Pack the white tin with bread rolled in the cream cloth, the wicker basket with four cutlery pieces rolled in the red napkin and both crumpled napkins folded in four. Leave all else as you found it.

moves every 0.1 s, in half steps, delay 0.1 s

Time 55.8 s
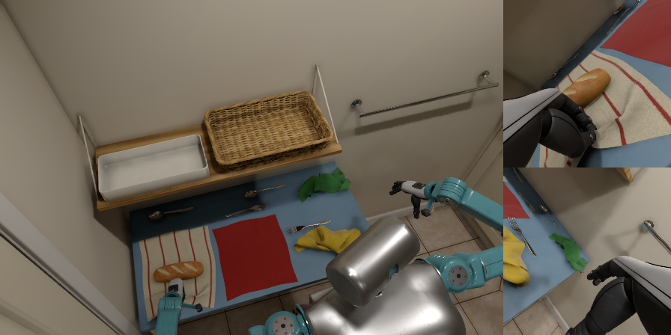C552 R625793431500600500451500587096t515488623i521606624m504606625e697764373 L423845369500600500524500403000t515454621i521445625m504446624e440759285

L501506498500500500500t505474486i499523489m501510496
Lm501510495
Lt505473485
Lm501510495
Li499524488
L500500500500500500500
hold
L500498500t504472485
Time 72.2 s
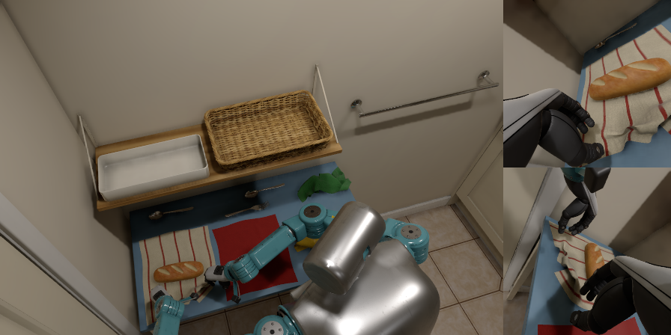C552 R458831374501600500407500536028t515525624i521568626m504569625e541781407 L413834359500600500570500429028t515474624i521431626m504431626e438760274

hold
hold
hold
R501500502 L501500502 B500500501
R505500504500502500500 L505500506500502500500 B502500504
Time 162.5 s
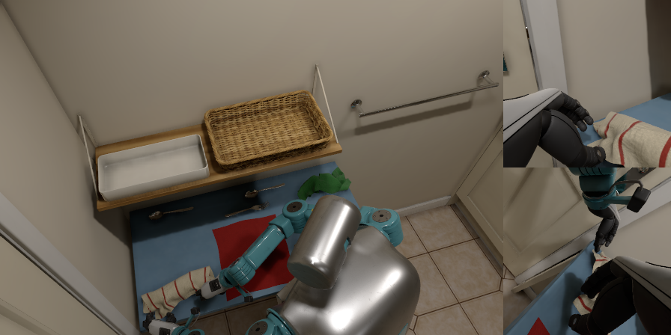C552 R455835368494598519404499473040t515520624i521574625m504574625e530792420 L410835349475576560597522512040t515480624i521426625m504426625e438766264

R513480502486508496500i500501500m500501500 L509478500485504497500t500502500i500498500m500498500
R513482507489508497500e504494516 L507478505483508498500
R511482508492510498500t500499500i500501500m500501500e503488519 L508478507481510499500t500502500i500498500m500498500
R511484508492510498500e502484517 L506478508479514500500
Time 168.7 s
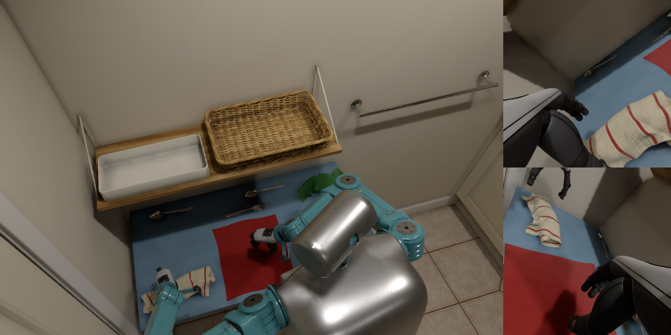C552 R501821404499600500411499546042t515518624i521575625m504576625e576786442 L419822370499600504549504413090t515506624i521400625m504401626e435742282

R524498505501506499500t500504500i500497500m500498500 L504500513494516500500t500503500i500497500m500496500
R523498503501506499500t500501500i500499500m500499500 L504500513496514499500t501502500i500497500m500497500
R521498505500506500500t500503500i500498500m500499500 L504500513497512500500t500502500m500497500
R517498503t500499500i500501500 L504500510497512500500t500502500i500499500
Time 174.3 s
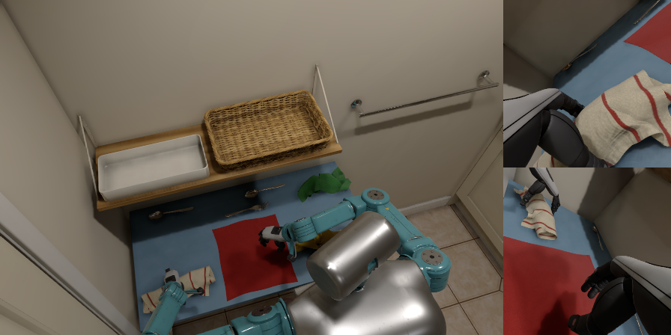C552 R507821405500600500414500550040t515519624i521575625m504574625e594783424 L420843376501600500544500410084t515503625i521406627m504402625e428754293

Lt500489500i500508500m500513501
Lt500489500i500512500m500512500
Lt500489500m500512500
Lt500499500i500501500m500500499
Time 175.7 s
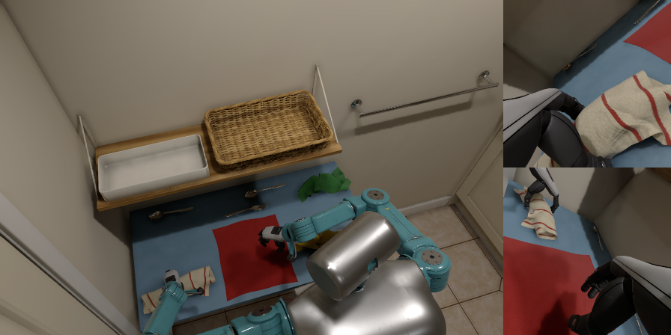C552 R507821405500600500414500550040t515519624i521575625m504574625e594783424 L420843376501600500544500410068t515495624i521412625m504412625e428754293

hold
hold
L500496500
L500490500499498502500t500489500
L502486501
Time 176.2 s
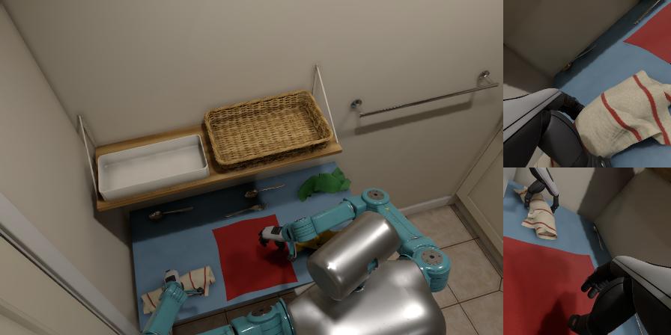C552 R507821405500600500414500550040t515519624i521575625m504574625e594783424 L420842376500600500544500410067t515495624i521412625m504413625e428754293

L502484501
L503484500
L503482500
L504478501
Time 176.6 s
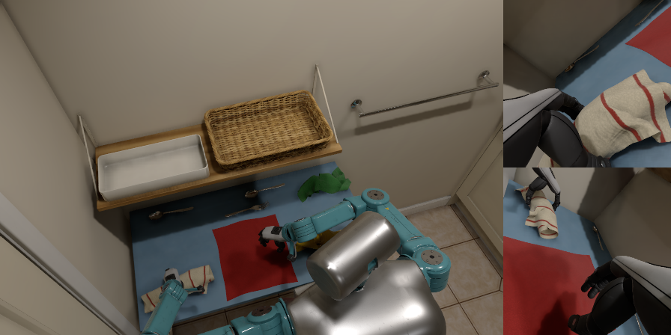C552 R507821405500600500414500550040t515519624i521575625m504574625e594783424 L421839376500600500545500411067t515495624i521412625m504413625e428753292

L503476502
L506474502502500501500
L507474503503502502500
L507472503506504502500
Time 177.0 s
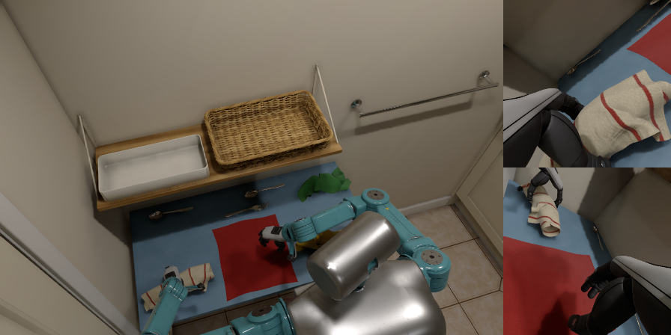C552 R507821405500600500414500550040t515519624i521575625m504574625e594783424 L422834376499600500545501411067t515495624i521412625m504413625e429750290

L510472503506504502500
L512472504507504503500
L515474504509506505500
L513478503509506502500
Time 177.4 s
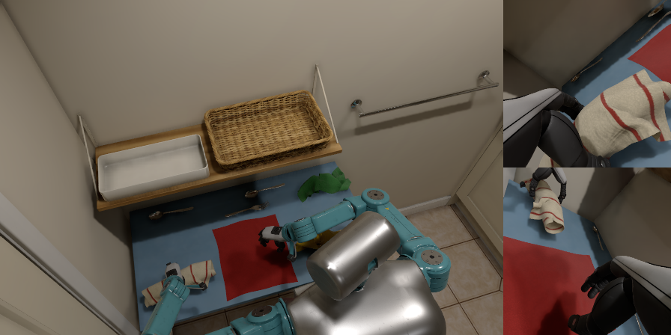C552 R507821405500600500414500550040t515519624i521575625m504574625e594783424 L424828378497600505542506409067t515495624i521412625m504413625e431747288

L513480503509506502500
L512480504507506503500
L510482503507506503500
L504488501
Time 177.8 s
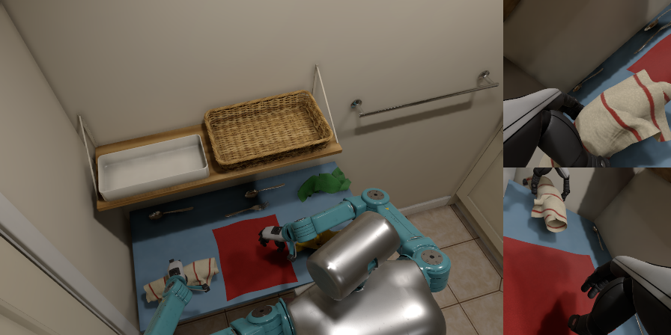C552 R507821405500600500414500550040t515519624i521575625m504574625e594783424 L426824378495599511537512408067t515495624i521412625m504413625e432745286

hold
hold
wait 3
R500498500 L500498500
R500494500 L500492500
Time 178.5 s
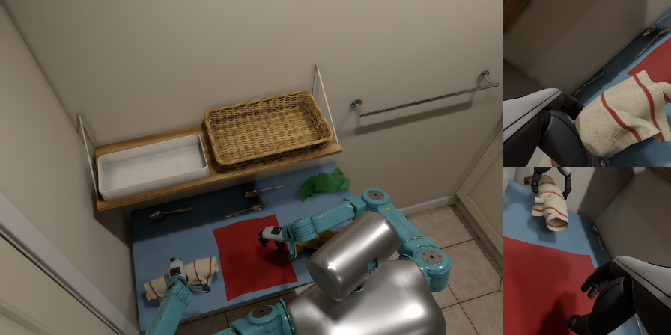C552 R507821405500600500414500550040t515519624i521575625m504574625e594783424 L427823379495599513536514408067t515495624i521412625m504413625e432745285

R500486500e500500490 L500484500e500490497
R500476500e503496484 L500478500e498482499
R501470498e504484483 L500470500502500501500e498474499
R501466498e505476484 L501464498e498468499
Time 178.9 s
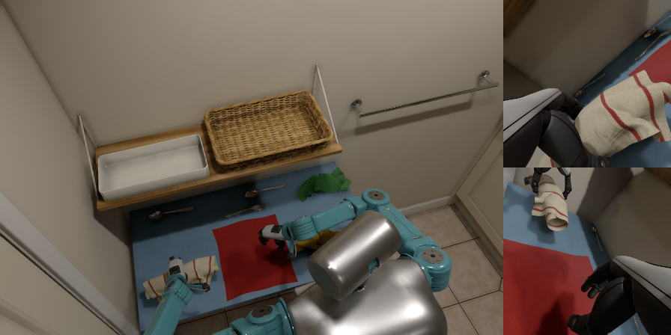C552 R507817405500600500414500550040t515519624i521575625m504574625e595781421 L427819379495599513536514408067t515495624i521412625m504413625e432741285

R500458500e504468483 L500456500e500462497
R500450500e503464484 L500452500e501460496
R498446499e501462486 L500446500e502458494
R500452500502500501500e501462486 L500452500e501462496
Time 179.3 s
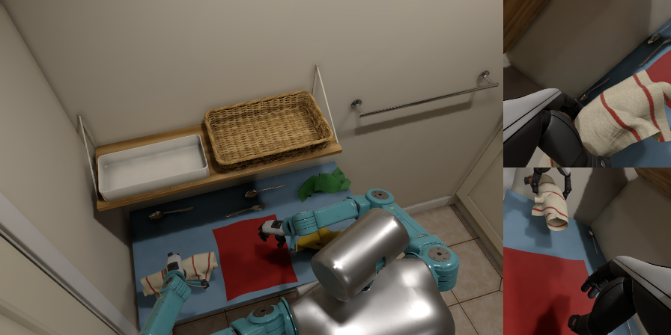C552 R507807405500600500414500550040t515519624i521575625m504574625e595773418 L427810379494599513536515408067t515495624i521412625m504413625e432733284

R500456500e503462487 L500454500e501462496
R500460500e503462487 L500458500e500464497
R500458500e503462487 L500456500e500464497
R500458500e503462487 L500456500e500464497
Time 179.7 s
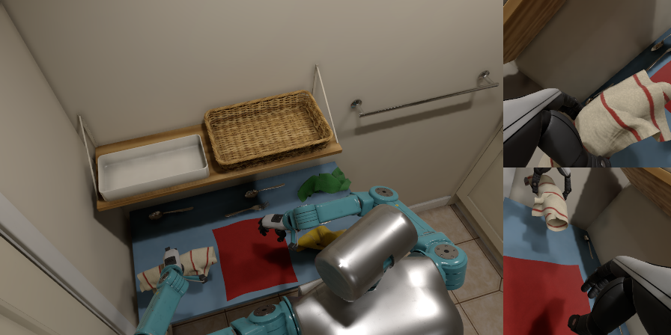C552 R507798405500600501414499551040t515519624i521575625m504574625e596765415 L427800379494599513536514408067t515495624i521412625m504413625e432725283

R500460500e502460488 L500458500e500466497
R500458500e502460488 L500458500e500466497
R500460500e502462488 L500460500e500464497
R500460500e502462488 L500460500e500464497
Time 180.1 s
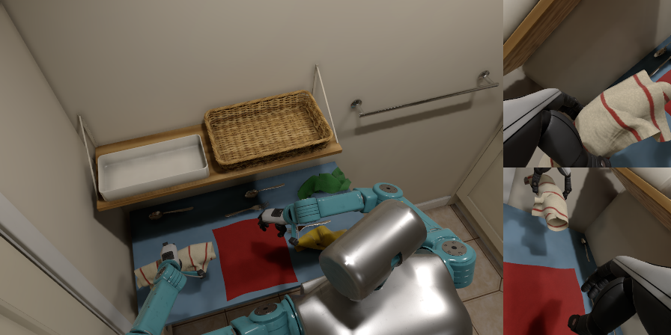C552 R507789405500600501414499551040t515519624i521575625m504574625e597757413 L427791379494599513536515408067t515495624i521412625m504413625e432718283

R500458500e500460490 L500458500e500464497
R500458500e502460491 L500456500e500464497
R500460500e502462491 L500458500e500464497
R500460500e502462491 L500460500e500464497
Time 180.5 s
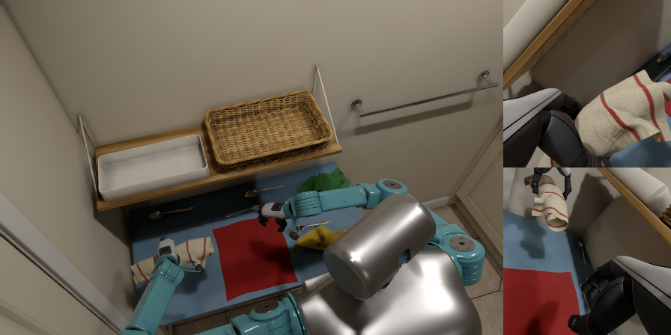C552 R507780405500600501414499551040t515519624i521575625m504574625e597749411 L427782379494599513536515408067t515495624i521412625m504413625e432710282

R500460500e502462491 L500460500e500464497
R500460500e502462491 L500460500e498464499
R502458501e500462490 L500456500e501462498
R502458501e502460491 L500456500e501462498
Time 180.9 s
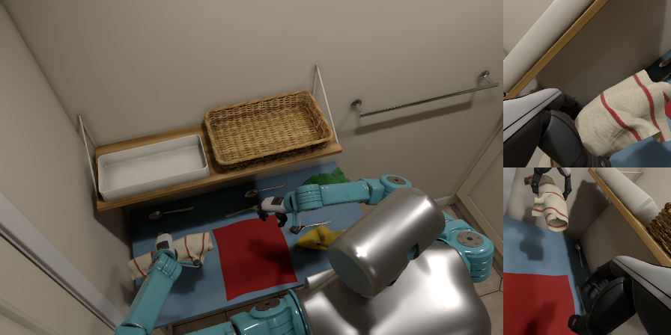C552 R507771405499600501414499550040t515519624i521575625m504574625e597741409 L427774379494599513536514408067t515495624i521412625m504413625e432703282

R500456500e501458493 L500456500e500460500
R500458500e499460492 L500458500e500462500
R500458500498500499500e499462492 L500458500e500462500
R500458500e499462492 L500456500e500460500
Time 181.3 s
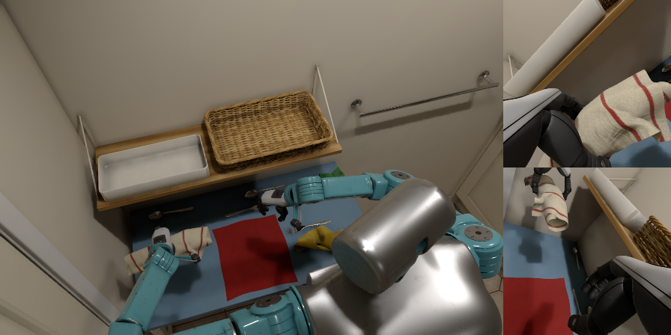C552 R507762405500600501414499551040t515519624i521575625m504574625e597732407 L427765379494599513536515408067t515495624i521412625m504413625e432694281

R500456500e501460493 L500456500e500460500
R500456500e501460493 L500456500e500460500
R500456500e501460493 L500456500e500458500
R500456500e501460493 L500456500e500458500
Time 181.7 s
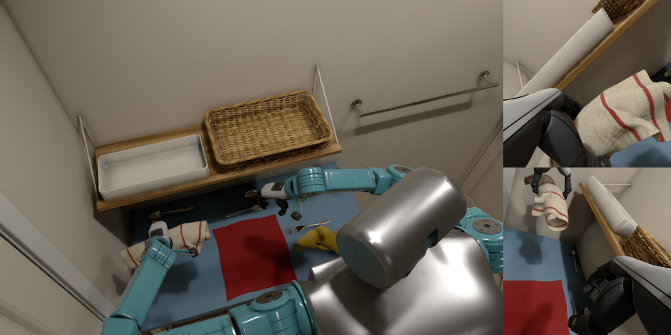C552 R507753405500600500414500551040t515519624i521575625m504574625e597724406 L426756379494599513536514408067t515495624i521412625m504413625e432686281

R500454500e501460493 L500454500e500456500
R500454500e499460494 L500454500e500456500
R500458500e499464494 L503456500e500458500
R500462500e501468493 L502460501e500462500
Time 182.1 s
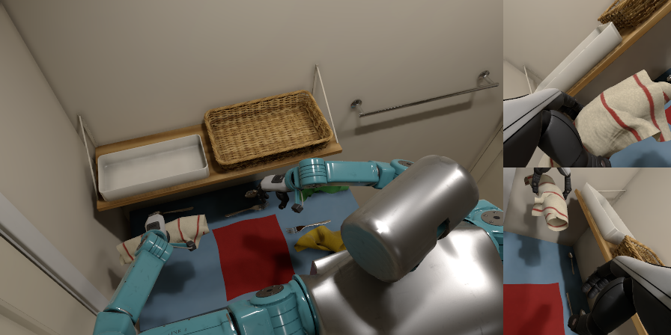C552 R507743406500600500414500550040t515519624i521575625m504574625e597716405 L426746379494599513536515408067t515495624i521412625m504413625e432677281

R500462500e499468492 L500462500e500462500
R500464500e499468492 L500462500e499462502
R500470500e502470491 L500468500e500464503
R500478500e501480493 L500476500e499472504
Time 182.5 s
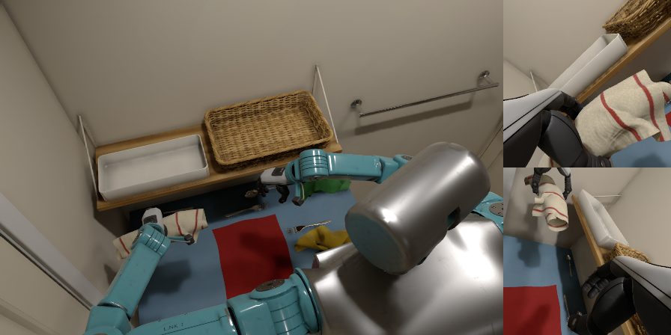C552 R507736405500600500414500550040t515519624i521575625m504574625e597709403 L427738379494599513536514408067t515495624i521412625m504413625e432669281

R500484500e498490493 L500484500e499482502
Re498500493 Le500492500
R500496500
hold
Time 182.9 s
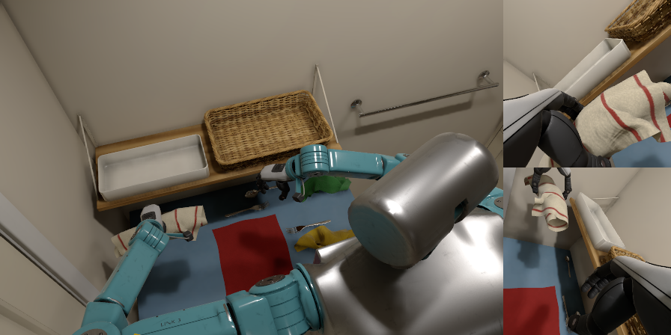C552 R507733405500600500414500550040t515519624i521575625m504574625e597708401 L427736379494599513536514408067t515495624i521412625m504413625e432666282

hold
hold
L502482501
L503468502498500499500
L503462505
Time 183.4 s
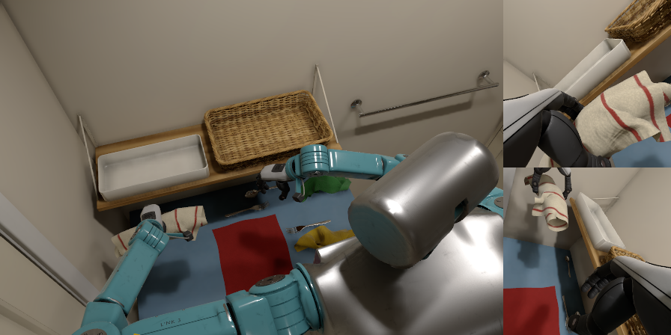C552 R507733405500600500414500550040t515519624i521575625m504574625e597708401 L427733379495599513536514408067t515495624i521412625m504413625e432665281

L502462507500502500500
L501462511
L500462513500502500500
L500464516
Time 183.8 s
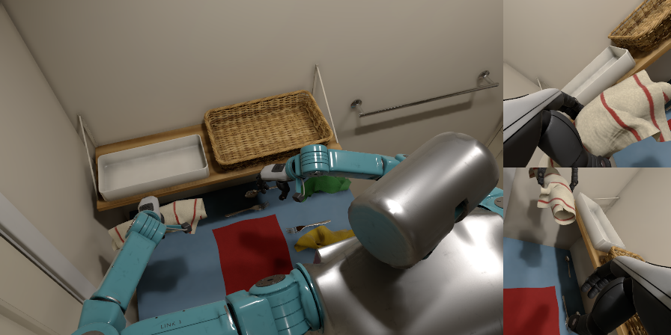C552 R507733405500600500414500550040t515519624i521575625m504574625e597708401 L427726381495599513536514408067t515495624i521412625m504413625e432665281

L501464518500502500500
L498464522500502500500
L498468524500504500500
L495472532500504500500
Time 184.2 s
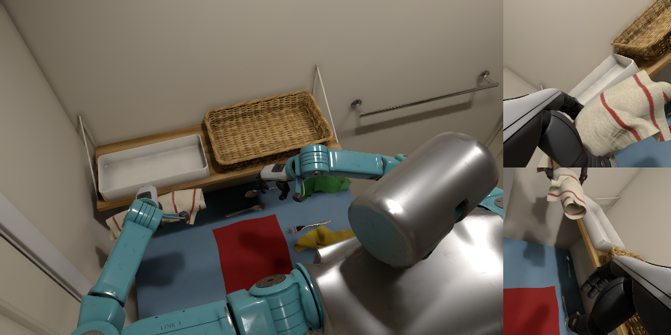C552 R507733405500600500414500550040t515519624i521575625m504574625e597708401 L427718385495599513534514407067t515495624i521412625m504413625e431668284

L492474542500504500500
L488476557500506500500
L484480572500506500500
L481482582500506500500
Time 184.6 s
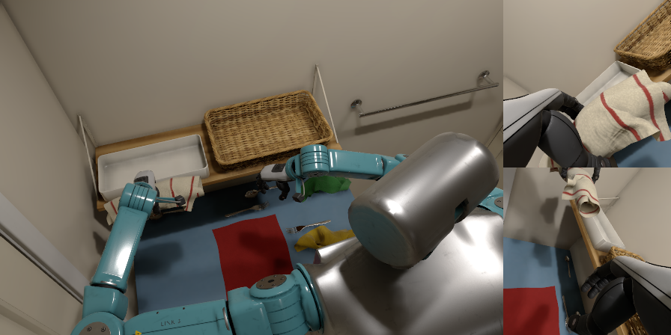C552 R507733405500600500414500550040t515519624i521575625m504574625e597708401 L425713397496599513530513406067t515495624i521412625m504413625e430679296

L480484586502506501500
L481488582502504501500
L480492573
L483496563
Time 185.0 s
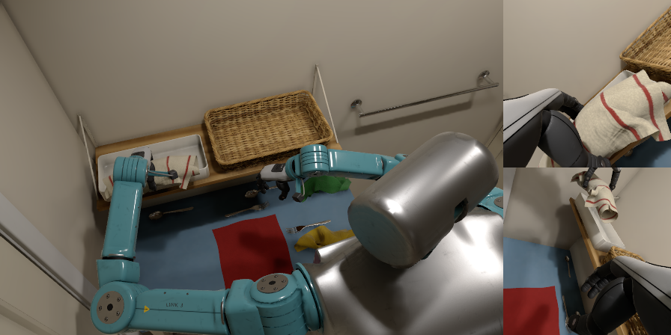C552 R507733406500600500414500551040t515519624i521575625m504574625e597708402 L421711412497599513527513405067t515495624i521412625m504413625e432687315

L485502554
L486504550
L487504546
L489506542
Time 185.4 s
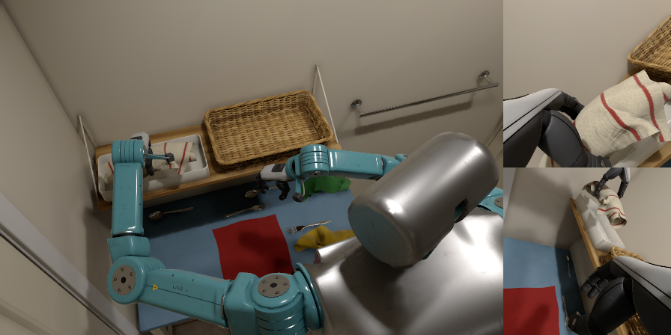C552 R507733405500600500414500551040t515519624i521575625m504574625e597708401 L418711424497599513527513405067t515495624i521412625m504413625e436688327

L490506538
L489508532
L491508531
L490510528
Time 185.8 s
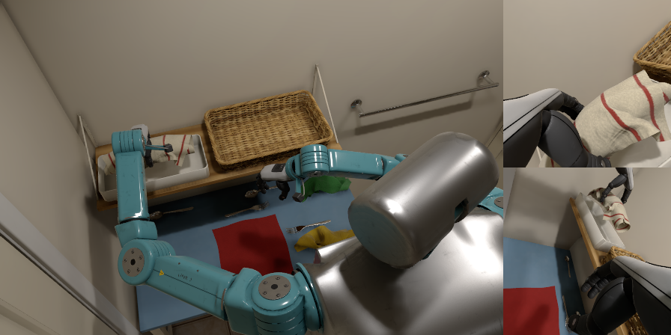C552 R507733406500600500414500550040t515519624i521575625m504574625e597708401 L415713431497599513527513405067t515495624i521412625m504413625e439688335

L493512525
L492512522
L495510519
L497508510
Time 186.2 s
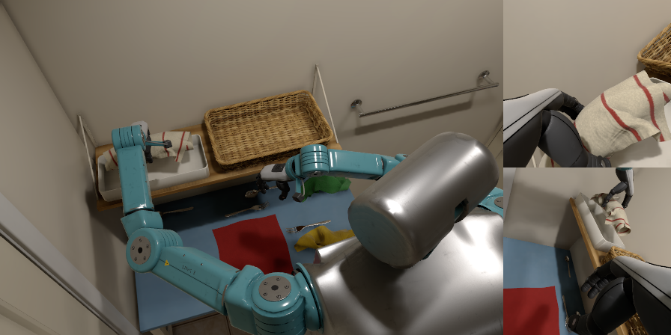C552 R507733406500600500414500550040t515519624i521575625m504574625e597708401 L414715437496599513527514405067t515495624i521412625m504413625e442687341

hold
hold
hold
hold
hold
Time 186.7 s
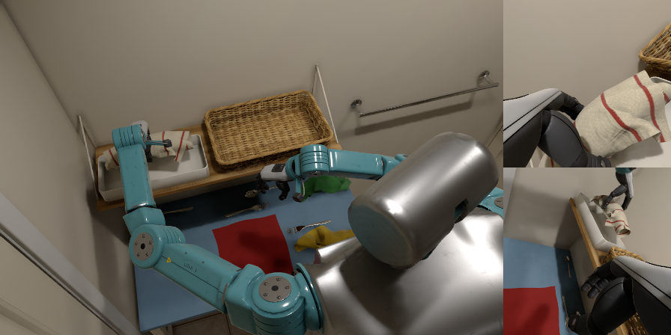C552 R507733406500600500414500550040t515519624i521575625m504574625e597708401 L413716438496599513527514405067t515495624i521412625m504413625e442687341

hold
L500504500500502500500
L500512500
L500518500
L500520500
L500520500
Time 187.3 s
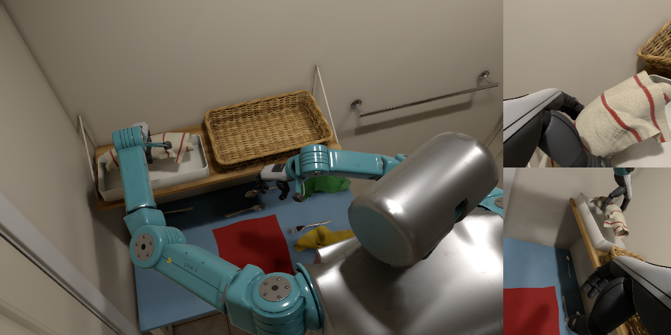C552 R507733406500600500414500550040t515519624i521575625m504574625e597708401 L413719438496599513526514405067t515495624i521412625m504413625e443688341

L500522500
L500524500
L500526500
L500526500
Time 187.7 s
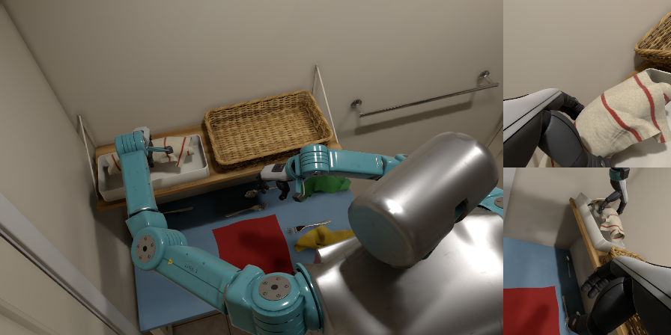C552 R507733405500600500414500550040t515519624i521575625m504574625e597708401 L413724438496599513526514405067t515495624i521412625m504413625e443691341

L500524500
L500522500
L500520500
L500518500
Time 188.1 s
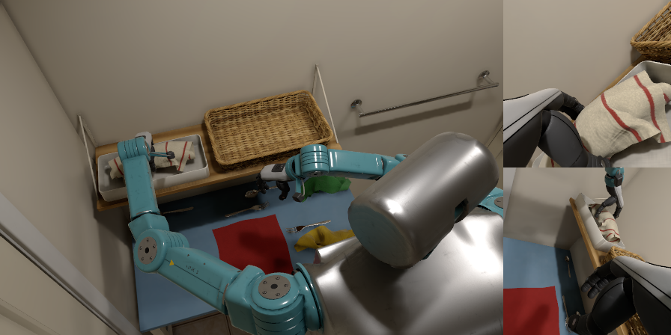C552 R507733405500600500414500550040t515519624i521575625m504574625e597708401 L413729438496599513526514405067t515495624i521412625m504413625e444693341

L500514500
L500508500
hold
hold
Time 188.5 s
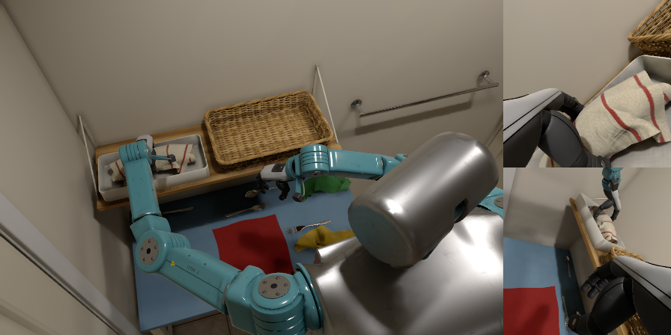C552 R507733406500600500414500550040t515519624i521575625m504574625e597708401 L413732438496599513526514405067t515495624i521412625m504413625e444693341

hold
L501502498
L501506498497502500500
L500508497
L501508498498500499500
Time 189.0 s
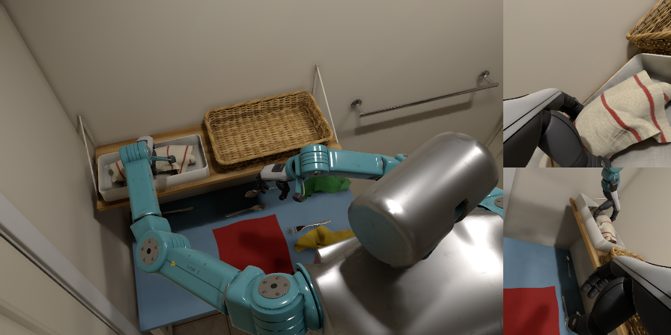C552 R507733405500600500414500550040t515519624i521575625m504574625e597708401 L413733437496599512525513404067t515494624i521412625m504413625e444694341

L501510498
L501510498498500499500
L501508498497500500500
L501508498
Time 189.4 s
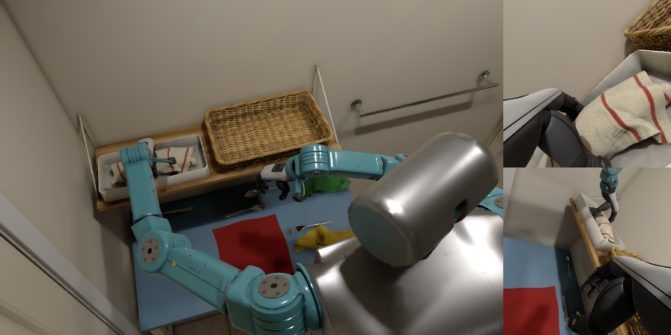C552 R507733405500600500414500550040t515519624i521575625m504574625e597708401 L414735437497599511526511404067t515494624i521412625m504413625e445694341

L501508498498500499500
L501510498498500499500
L501508498497500500500
L500510497497500500500
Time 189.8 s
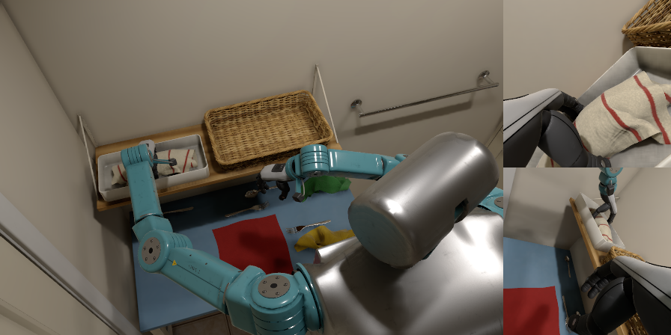C552 R507733405500600500414500550040t515519624i521575625m504574625e597708401 L414737437497599510526510404067t515494624i521412625m504413625e445695341

L500508497i500507500
L500512497498500499500
L500498500500500500500m500505500
hold
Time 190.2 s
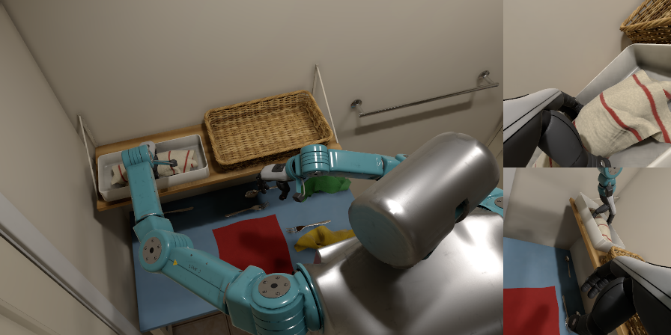C552 R507733405500600500414500550040t515519624i521575625m504574625e597708401 L414738436497600509526509404067t515494624i521412625m504413625e445695341

hold
hold
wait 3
Lt501494501i500503501m500501500
L500498500t500503501i500496501m500494500
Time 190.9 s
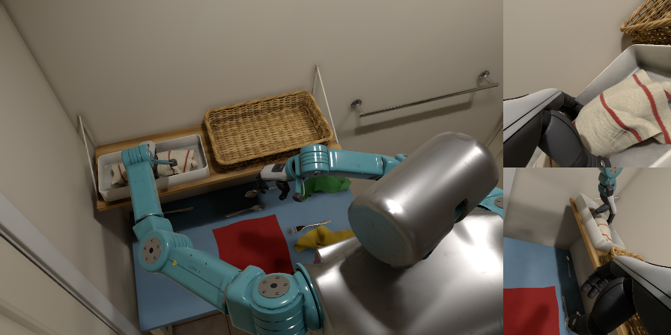C552 R507733406500600500414500550040t515519624i521575625m504574625e597708401 L414737436497600509526510404067t515494624i521412626m504413626e445695341

Lt500509500i500490500m500490500
Lt500511499i500490499m500490499
Li500494499
Lt500503500
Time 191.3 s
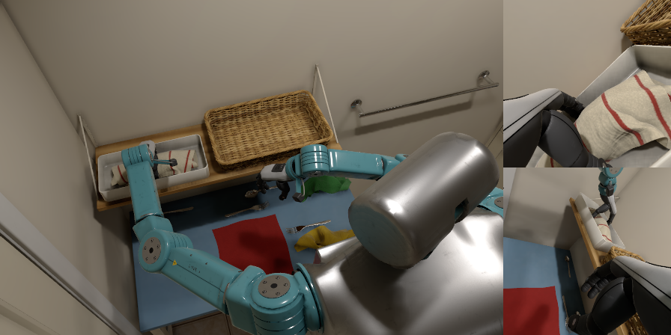C552 R507733405500600500414500550040t515519624i521575625m504574625e597708401 L414737436497600509526510404086t515504624i521402625m504403625e445695341

hold
Lm500498500
L499498502
L499494502498500499500
